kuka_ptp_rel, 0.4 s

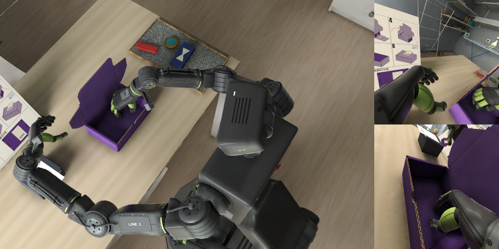R joints 42 20 -44 91 47 -72 -3, 521 -39 797, -3 1 -100, 67 74 -1, 21, tips 15 29 124, 21 65 125, 4 64 125, -13 65 121, -28 67 109. L joints 59 28 -33 46 99 -67 -3, 645 181 909, -20 -78 -59, -97 25 0, 61, tips 15 -9 124, 21 -85 125, 4 -85 125, -13 -85 122, -28 -88 109. Torso joints 373. Base. Camera -39 487 2306, 20 -37 -91, -84 -55 4

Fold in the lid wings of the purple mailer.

R: PTP_REL {A1 -0.06, A2 0.01, A3 -0.02, A4 0.01, A5 -0.05, A6 0.06, A7 0.00}
R: GRIP(25.6)
L: PTP_REL {A1 -0.28, A2 -1.47, A3 -2.86, A4 2.28, A5 0.08, A6 4.79, A7 3.89}
L: GRIP(60.8)
